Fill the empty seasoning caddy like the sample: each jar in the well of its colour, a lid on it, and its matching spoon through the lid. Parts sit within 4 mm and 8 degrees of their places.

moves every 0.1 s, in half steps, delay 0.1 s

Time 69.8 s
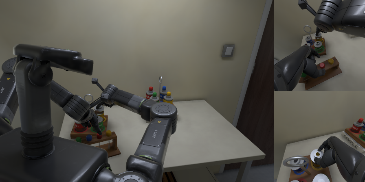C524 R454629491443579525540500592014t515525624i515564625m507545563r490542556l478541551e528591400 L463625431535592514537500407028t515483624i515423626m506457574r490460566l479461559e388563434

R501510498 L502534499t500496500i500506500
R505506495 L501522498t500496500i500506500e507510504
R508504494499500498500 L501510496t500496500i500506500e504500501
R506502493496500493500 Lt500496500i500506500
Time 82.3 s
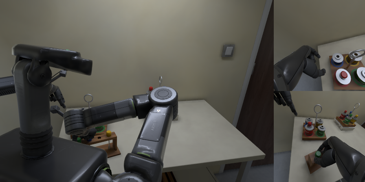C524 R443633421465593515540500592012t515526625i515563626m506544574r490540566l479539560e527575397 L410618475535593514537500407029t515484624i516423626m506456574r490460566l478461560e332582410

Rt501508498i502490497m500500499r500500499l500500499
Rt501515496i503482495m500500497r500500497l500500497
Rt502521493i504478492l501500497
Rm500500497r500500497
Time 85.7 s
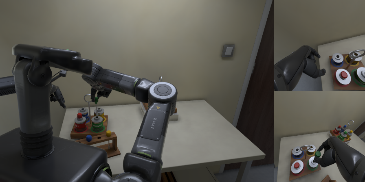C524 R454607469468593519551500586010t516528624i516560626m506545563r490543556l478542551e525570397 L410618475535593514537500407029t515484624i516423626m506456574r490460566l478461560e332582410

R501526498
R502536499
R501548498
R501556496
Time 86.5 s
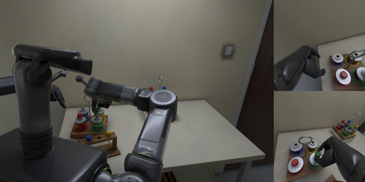C524 R454624469467592519551500586010t516528624i516560626m506545563r490543556l478542551e526579398 L410618475535593514537500407029t515484624i516423626m506456574r490460566l478461560e332582410

R501522496
R501512496
hold
hold
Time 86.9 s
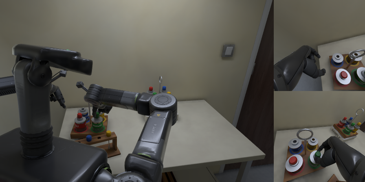C524 R454629469467592520551500586010t516528624i516560626m506545563r490543556l478542551e527582399 L410618475535593514537500407029t515484624i516423626m506456574r490460566l478461560e332582410

hold
Rt502516496i502484495 L510494486500504500500
Rt501505499i501494499 L522492473500510500500
Rt500499500i500501500 L540492455501518498500
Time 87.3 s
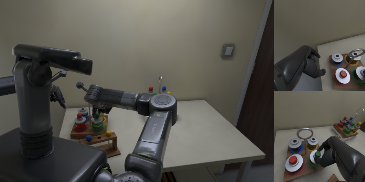C524 R454630469467592519551500586010t516528624i516561626m506545563r490543556l478542551e527582399 L411617474535593513536500407029t515484624i516423626m506456574r490460566l478461560e332582410

Rt500499500 L552496442501528498500
Rt500498499i500502499 L556500433501534498500
Rt500498500 L557500431501536498500e499496498
R501498498t500495500i500507500m500500502r500499501l500499501 L559502431501538498500e500494500
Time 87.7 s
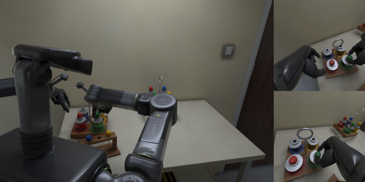C524 R454630469467592519551500586014t516525624i516563626m506545563r490543556l478542551e527582399 L421617462538592507518500402029t515484624i516423626m506456574r490460566l478461560e332582410

R501496498t500491500i499512500r500499502l501497503 L558502433501540498500e501496502
R501482498t500490500i499513500m500498507r500498506l501497504 L555506437499540498500e507500506
R502466499500502500500t499495500m500498508r500499504l501499505 L555506437499538498500e508496508
R512456501500504500500m500499507r500497504l501500504 L556506435499538498500
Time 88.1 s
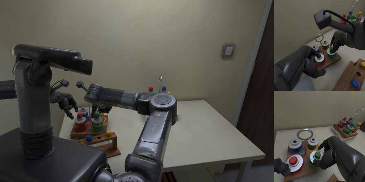C524 R454628469467592520551500586029t515516624i515576626m506543567r490541560l478539554e527581399 L432618450539592497491500400029t515484624i516423626m506456574r490460566l478461560e333581411

R529456506501508498500m500501505r500498503 L556506435499538496500
R559460510502518501500t500501500r500499503l500500502 L558508435499538498500
R589468510502528501500l500500502 L560512436499538498500
R607478497500536500500r500500502 L555514438499534498500
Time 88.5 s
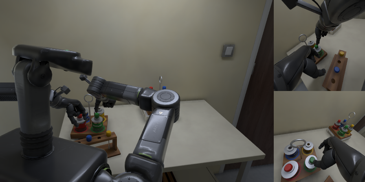C524 R462620471469592523558500581030t515516624i515578626m506544574r490539564l478539558e528577397 L443620437539591486466500406029t515484624i516423626m506456574r490460566l478461560e336580414

R612486479500538500500r500501502 L549514445499528498500e523492523
R606490457500538500500 L534512460501520498500e522490517
R600492441500538500500 L522512473501514498500e516494511
R582498431498534499500 L510510486e507504506
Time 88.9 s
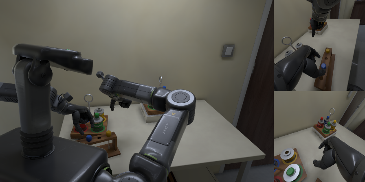C524 R483618467475592530577500564030t515516624i515578626m506544574r490540566l478539559e539575392 L451623427536591479450500413029t515484624i516423626m506456574r490460566l478461560e342578419

R564498435498528499500
R546500448500518500500
R533502464500512500500
R518502480
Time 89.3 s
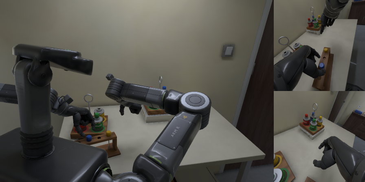C524 R496618456480592534587500550030t515516624i515578626m506544574r490540566l478539559e549573385 L452624426537590478449500414029t515484624i516423626m506456574r490460566l478461560e342578420

hold
hold
hold
L501514498t500497500i499504499
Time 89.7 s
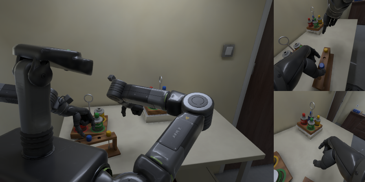C524 R497618455481592534587500549030t515516624i515578626m506544574r490540566l478539559e550573384 L452624426537590478449500414029t515484624i516423626m506456574r490460566l478461560e342578420

L501530498t500495500i499506499
L501540498t500495500i500506500
L501534498t500495500i500504500
L501522498t500496500i500505500
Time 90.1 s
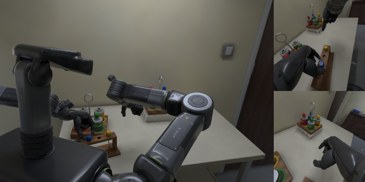C524 R497618455481592534587500549030t515516624i515578626m506544574r490540566l478539559e550573384 L452630427537590478449500414022t515479624i515429625m506456574r490460566l478461560e343581420

L501510498t500496500i500505500
L501502498t500496500i500505500
Lt500495500i500505500
Lt500495500i500505500
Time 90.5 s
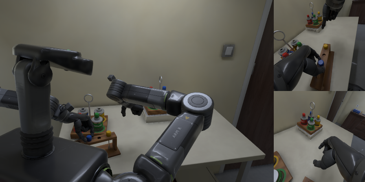C524 R497618455481592534587500549030t515516624i515578626m506544574r490540566l478539559e550573384 L452633427537590478449500414014t515475625i515434625m506456574r490460566l478461560e343583421

Lt500495500i501505500
Lt500497499i500504499
Lt501489497i502511497m500500498r500500498l501500498
Lt501482494i502518493m500500497r500500497
Lt501480494i503519493m500500497l501500497
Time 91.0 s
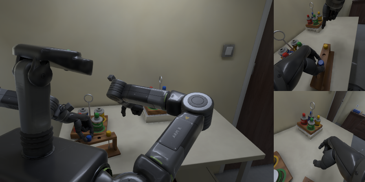C524 R497618455481592534587500549030t515516624i515578626m506544574r490540566l478539559e550573384 L452633427537590478449500414010t515472624i515437626m506456574r490460565l479461559e343583421

Lt501479494i503520493m500500497r500500497
R498496493500498500500 L501492496m500500497r500500497l501500497
R489494487500494500500 L501482496m500500497
R479494478502486501500 L501470496t502480493m500500497r500500497l500500498
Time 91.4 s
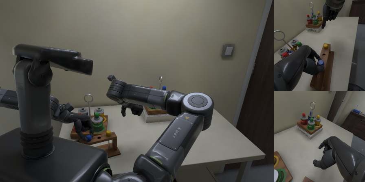C524 R497618454481592534587500549030t515516624i515578626m506544574r490540566l478539559e550573384 L452633427537590478449500414009t515471624i515438625m506456570r490460562l479461556e343583421

R471496471504476501500 L501464498m500500497l500500498
R467498468504468501500 L501462498
R465500467503464503500 L502462499m500500497r500499498l500499498
R465504467503464505500 L502464499
